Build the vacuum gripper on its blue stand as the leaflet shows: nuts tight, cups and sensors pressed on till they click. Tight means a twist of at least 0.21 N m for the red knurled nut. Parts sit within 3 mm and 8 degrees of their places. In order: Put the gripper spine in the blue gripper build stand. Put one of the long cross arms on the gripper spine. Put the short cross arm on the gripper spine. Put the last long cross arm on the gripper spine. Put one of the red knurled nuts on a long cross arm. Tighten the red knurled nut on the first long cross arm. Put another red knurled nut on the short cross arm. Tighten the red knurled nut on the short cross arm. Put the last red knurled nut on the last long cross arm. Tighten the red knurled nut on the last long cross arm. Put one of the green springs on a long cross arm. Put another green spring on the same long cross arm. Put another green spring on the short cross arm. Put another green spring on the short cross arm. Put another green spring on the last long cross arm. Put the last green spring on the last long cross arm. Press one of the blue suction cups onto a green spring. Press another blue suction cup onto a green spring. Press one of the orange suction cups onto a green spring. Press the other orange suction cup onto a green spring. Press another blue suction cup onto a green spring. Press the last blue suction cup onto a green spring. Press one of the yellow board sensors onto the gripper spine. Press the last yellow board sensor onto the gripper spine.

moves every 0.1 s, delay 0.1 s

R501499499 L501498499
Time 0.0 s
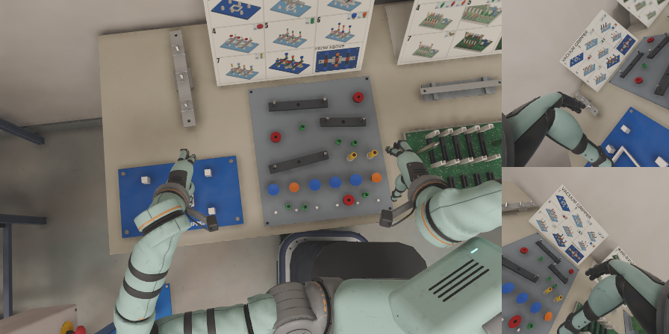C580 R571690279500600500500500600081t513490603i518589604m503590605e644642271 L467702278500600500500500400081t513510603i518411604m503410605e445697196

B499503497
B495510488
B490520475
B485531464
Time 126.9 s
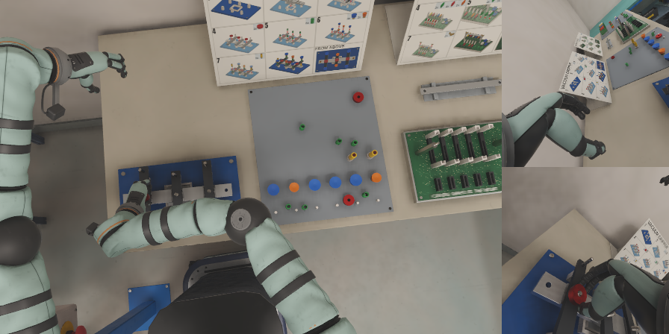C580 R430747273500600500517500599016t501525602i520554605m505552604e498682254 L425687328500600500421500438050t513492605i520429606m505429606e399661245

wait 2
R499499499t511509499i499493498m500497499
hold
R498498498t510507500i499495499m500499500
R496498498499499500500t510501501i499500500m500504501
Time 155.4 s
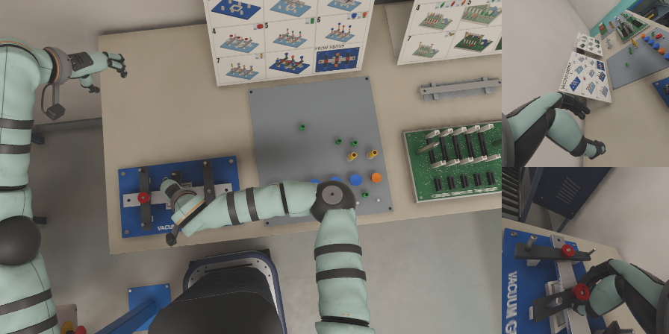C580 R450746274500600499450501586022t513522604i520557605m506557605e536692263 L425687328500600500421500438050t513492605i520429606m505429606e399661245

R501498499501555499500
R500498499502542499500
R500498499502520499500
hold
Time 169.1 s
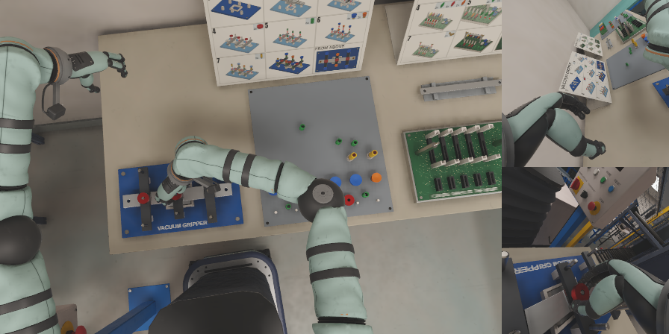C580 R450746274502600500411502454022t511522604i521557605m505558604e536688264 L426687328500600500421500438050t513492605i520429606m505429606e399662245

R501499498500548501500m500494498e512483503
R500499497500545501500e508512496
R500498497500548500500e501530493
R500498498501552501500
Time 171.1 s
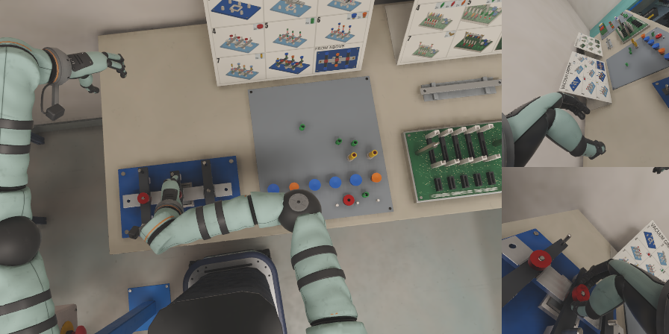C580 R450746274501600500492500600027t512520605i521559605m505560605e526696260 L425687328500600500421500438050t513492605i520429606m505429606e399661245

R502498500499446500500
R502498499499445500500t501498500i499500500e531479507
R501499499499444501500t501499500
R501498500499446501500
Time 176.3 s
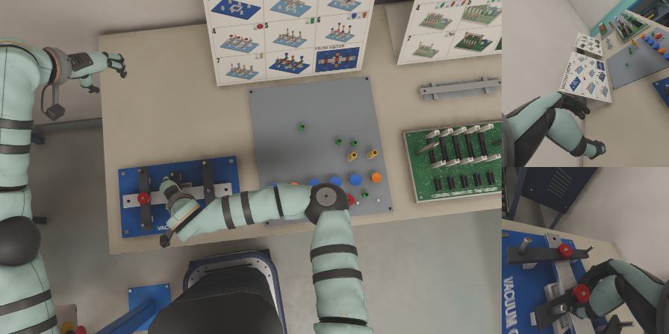C580 R450747274502600500432501573030t512518605i520561606m505560605e537692263 L425687328500600500421500438050t513492605i520429606m505429606e399661245

R501498500499447501500t501500500m501500500
R501498501499450501500
R500498501499452500500m500501501
R499497501499450500500
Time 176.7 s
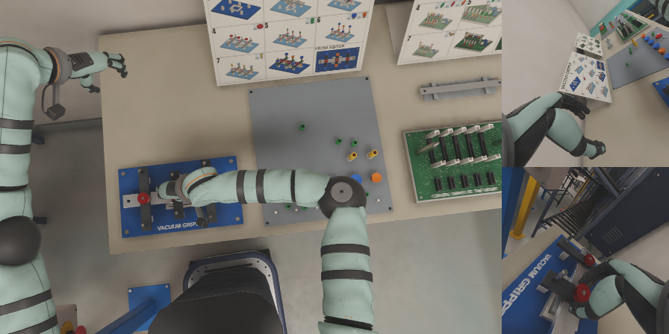C580 R450747274502600501400502493031t513517605i520561606m505561605e542683265 L425687328500600500421500438050t513492605i520429606m505429606e399661245

R499497499499447501500
R500498498498445501500
R500498498498445500500
R499498497499445500500
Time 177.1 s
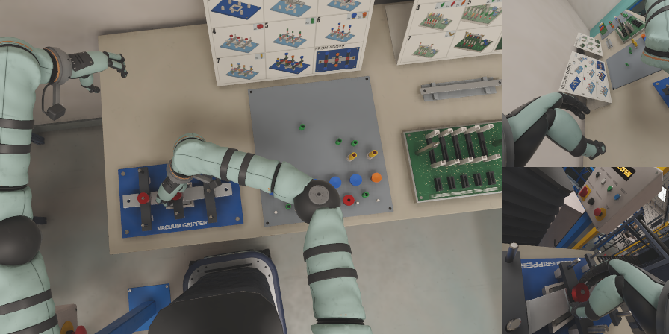C580 R450746275500600500437500422031t513517605i520561606m505561606e526689263 L425687328500600500421500438050t513492605i520429606m505429606e399661245

R500498497500452499500
R500498497500473499500
R501498498
hold
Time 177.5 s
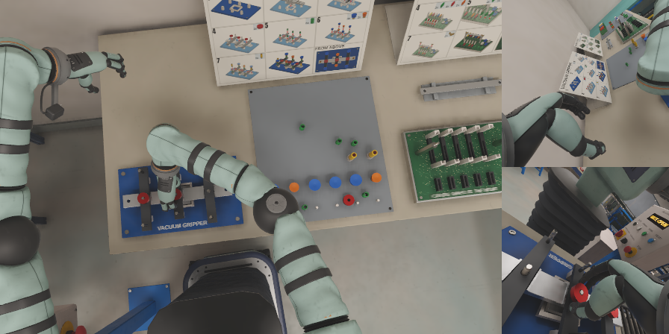C580 R449746274500600500477500403031t513517605i520561606m505561606e512688259 L425687328500600500421500438050t513492605i520429606m505429606e399661245

hold
hold
R501498498500501500500t500501500i500498500m500498500
R501498498501502500500t500505500i500494500m500494500
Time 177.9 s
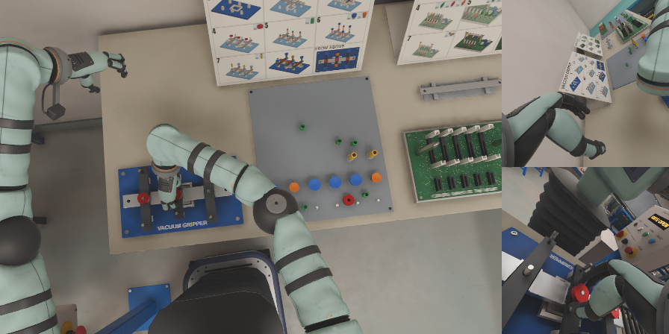C580 R450746274500600500477500403031t513518605i520561606m505561606e512688259 L425687328500600500421500438050t513492605i520429606m505429606e399661245

R501498498501503500500t500505500
R501498499500508500500t500502499i500499499m500499499
R501499499500526500500t501508498i499498499m500499498e526501508
R502499499500545500500t501513497i499495499m500496498
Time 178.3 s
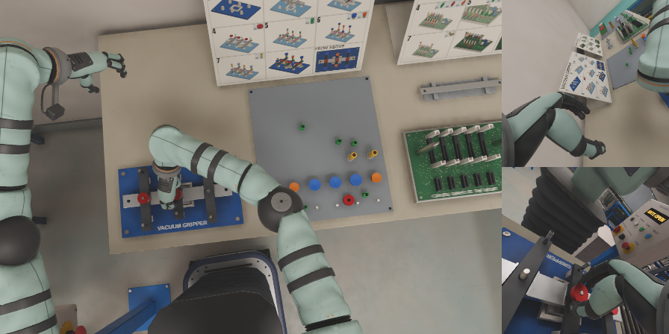C580 R450746274501600501457501409025t512520604i520557605m505557605e519688261 L425687328500600500421500438050t513492605i520429606m505429606e399661245

R502498499500553501500t502515496i499493498m500495498
R502498498500554501500i499492498m500494498
R501498498501554501500t503514496
R501498499501552501500t503514497m500493498
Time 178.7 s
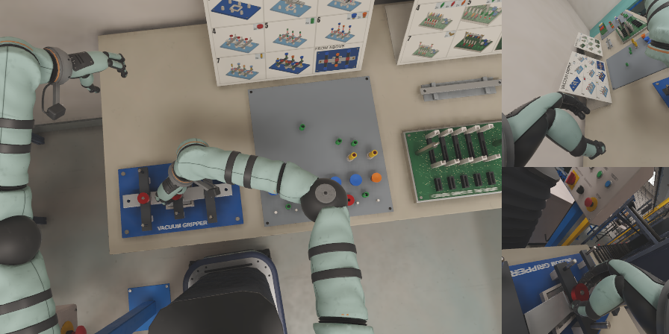C580 R450747274502600501409502460022t511522604i521557605m505557604e535688264 L426687328500600500421500438050t513492605i520429606m505429606e399661245

R501498498500549501500
R500498497499546501500e509506498
R500498497500547501500e505531493
R501498498501552501500
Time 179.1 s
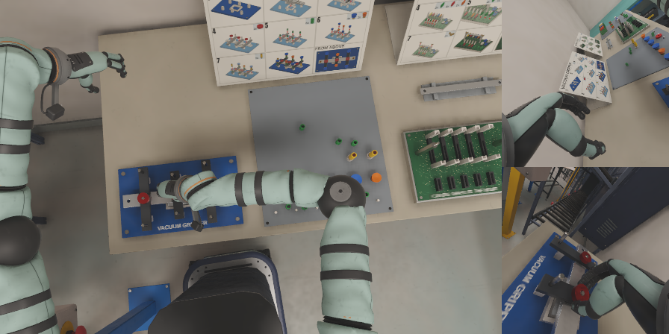C580 R450746274502600499405502532022t511522604i520556605m506557605e543683265 L425687328500600500421500438050t513492605i520429606m505429606e399661245

R500498498502554501500
R499498498502555501500t504513497m499493498
R499498498502555500500
R499498499501555500500
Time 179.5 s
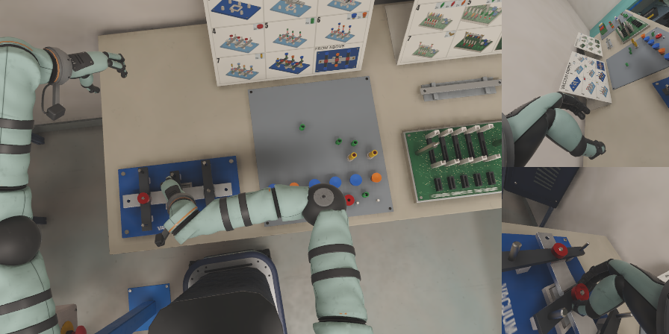C580 R450746274500600499460501592022t512522604i521557605m505557605e536693262 L425687328500600500421500438050t513492605i520429606m505429606e399661245

R499497499501542500500
R500497499502519499500
Rt504512497m500494498
Ri499494499
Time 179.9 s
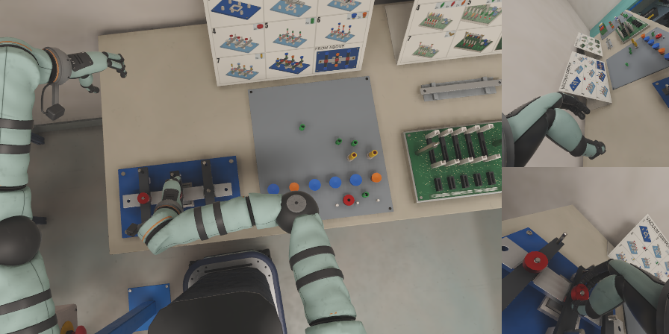C580 R450746274500600500507500600022t512522604i520556605m505557605e523698259 L425687328500600500421500438050t513492605i520429606m505429606e399661245

hold
Rt502506499i499497499m500497499
R500498499500499500500t499500500i500500499m499500500
R500498499500498500500t499499500i500501500m500501500
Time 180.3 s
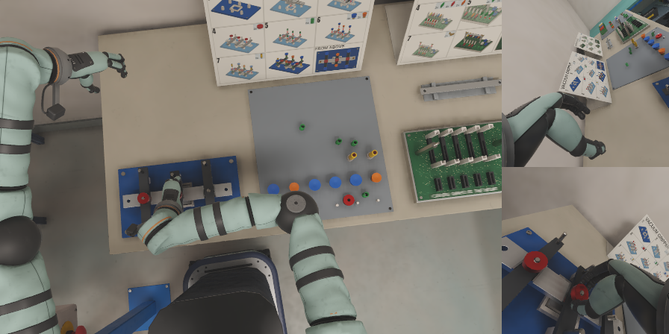C580 R450746274500600500506500600023t513521605i520557605m505557605e523698259 L425687328500600500421500438050t513492605i520429606m505429606e399661245

R500498499500497500500t500499500i500501500m500502500
R500499499500484500500t500498500i500502500m500502500
R501499499500464500500t500498500i500503500m500503500e529492507
R502499499500450500500t500498500m500502500
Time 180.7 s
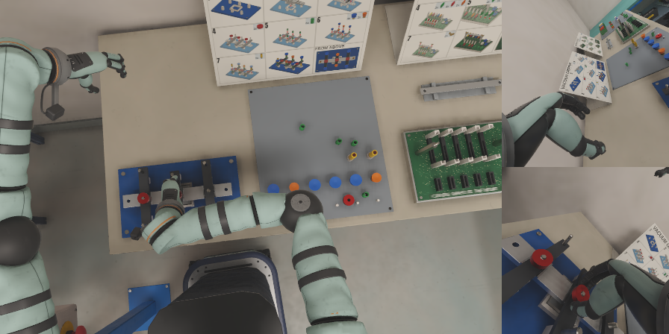C580 R450747274501600500487500599028t512519605i520559605m505559605e525698260 L425687328500600500421500438050t513492605i520429606m505429606e399661245

R502498499499446500500t500498500
R502498499499445500500
R502499499499445501500t501500500m501500500
R501499499499446501500
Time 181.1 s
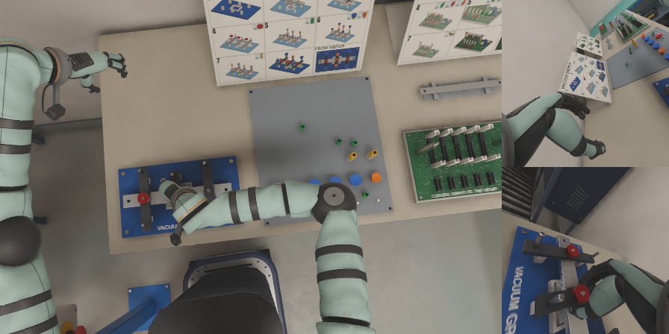C580 R450747274502600500413501549031t512517605i520561605m505561605e543689263 L425687328500600500421500438050t513492605i520429606m505429606e399661245

R500498500499449501500
R500498501499450500500m500501500
R500497501499448500500
R500497499498446501500
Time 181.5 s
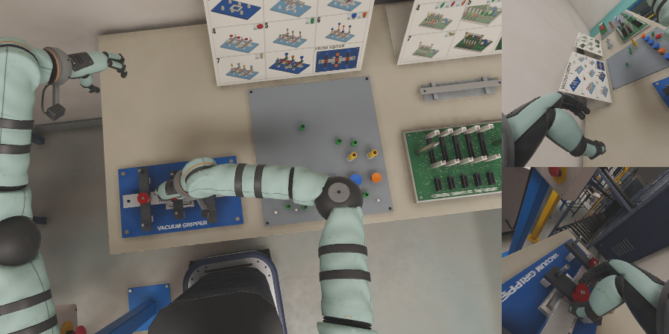C580 R450746274502600502404503472031t513517605i520561605m505561605e540686264 L425687328500600500421500438050t513492605i520429606m505429606e399661245

R500498498498446501500
R500498498499446501500
R500498497499445500500
R500498497499453499500
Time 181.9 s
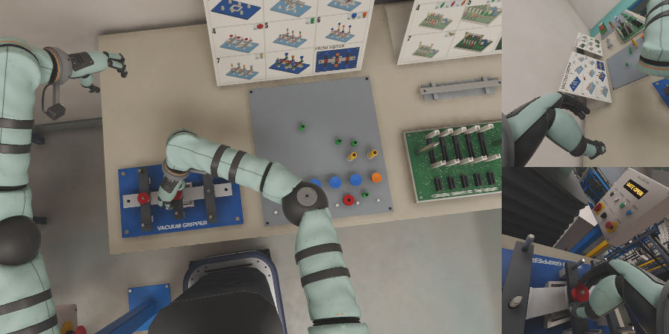C580 R450746274500600500456500410031t513517605i520561605m505562605e520689261 L425687328500600500421500438050t513492605i520429606m505429606e399661245

R500498498500475499500
hold
hold
hold
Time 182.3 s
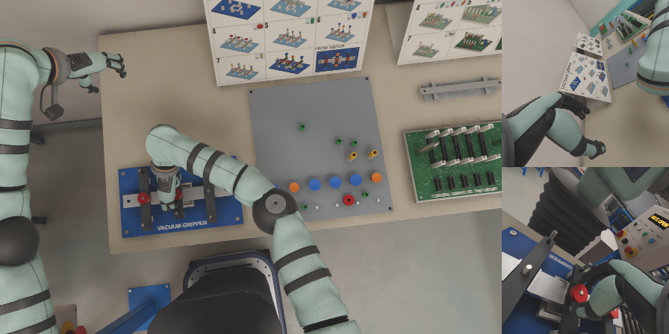C580 R450746274500600500477500403031t513517605i520561605m505562605e512688259 L425687328500600500421500438050t513492605i520429606m505429606e399661245

hold
R500499498500501500500t500502500i500498500m500499500
R500499498500502500500t500506500i500495500m500495500
R501498499500503501500
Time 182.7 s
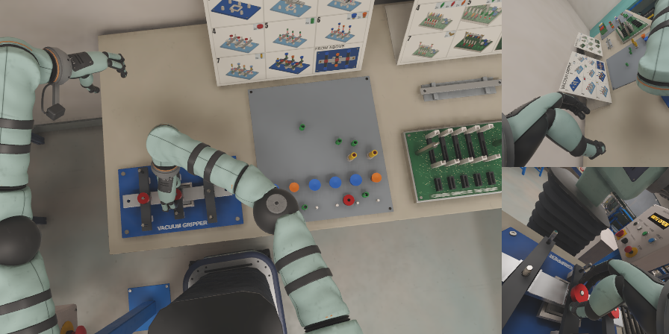C580 R450746274501600500476500403028t513519605i520559605m505560605e512688259 L425687328500600500421500438050t513492605i520429606m505429606e399661245

R502498499500508501500t500501500m500495500
R502499499500526500500t500505498i499498499m500500499
R502499499500544500500t501512497i499495499m500498499e547503511
R502498499500552500500t502516496i499494498m500496498
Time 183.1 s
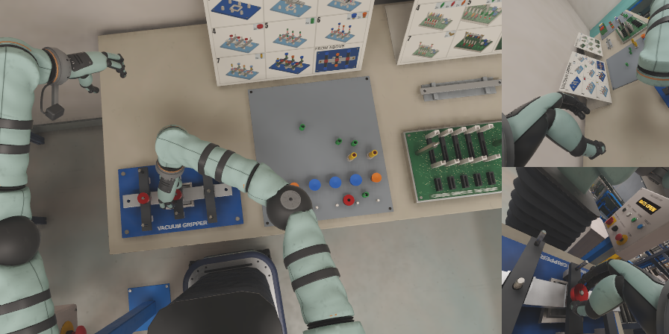C580 R450747274501600500449501414024t512521604i520557605m505557605e519690261 L425687328500600500421500438050t513492605i520429606m505429606e399661245

R502498498500554501500
R502498498501554501500t504515496i499492498m500495498
R501498498501553501500t505514496
R500498497500549501500i498491498m500494498e514483503
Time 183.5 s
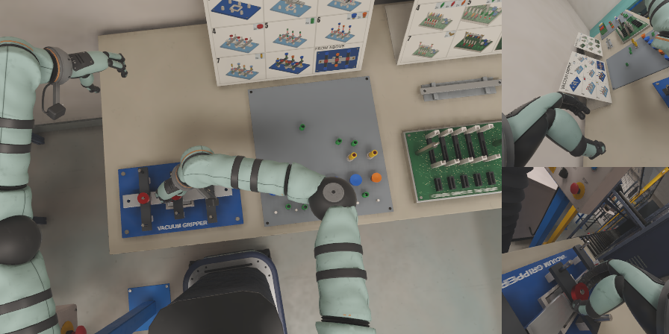C580 R450747275502600501402502479021t511524604i521557605m505556604e539686264 L425687328500600500421500438050t513492605i520429606m505429606e399661245

R500498496499546502500e508505498
R500498497500547501500e502519496
R500498497501551501500
R499498497501554501500
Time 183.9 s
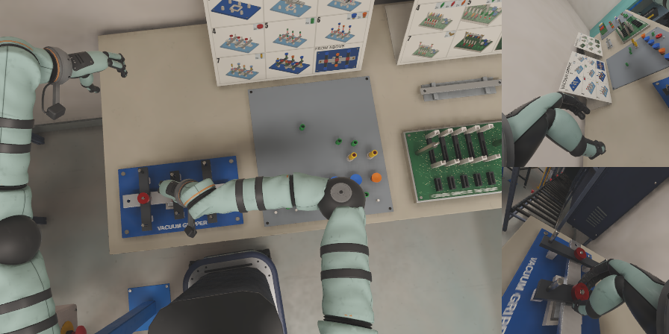C580 R451747274501600499419501559021t511523604i520557605m505556604e542688264 L425687328500600500421500438050t513492605i520429606m505429606e399662245

R499498498501555501500
R499498498501555500500
R498498499501555499500e455511491
R498497499501542499500t505514497
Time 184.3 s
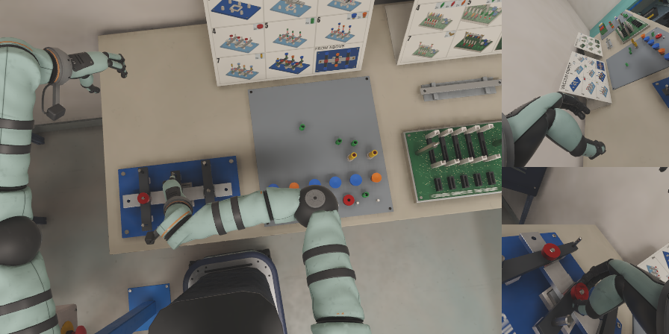C580 R450747274500600499490501599021t511523604i520557605m505556604e527695261 L425687328500600500421500438050t513492605i520429606m505429606e399661245

R499497499502520499500
hold
Rt507513496i499493498m499496498
Rt507512497m499496499
